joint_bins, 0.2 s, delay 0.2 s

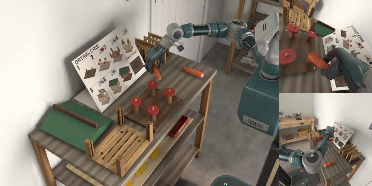R joints 84 40 -79 90 91 -58 -10, 607 -46 960, 3 2 -100, 53 85 3, 23, tips 15 28 124, 23 66 126, 6 66 125, -10 42 56, -22 42 51. Torso joints 642. Base. Camera -125 1113 2063, 43 -60 -68, -82 -57 -2

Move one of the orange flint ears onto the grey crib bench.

115 145 130 132 150 115 73 23 128 128 128 128 128 128 128 128 128 128 128 128 128 128 128 130 128 128 128
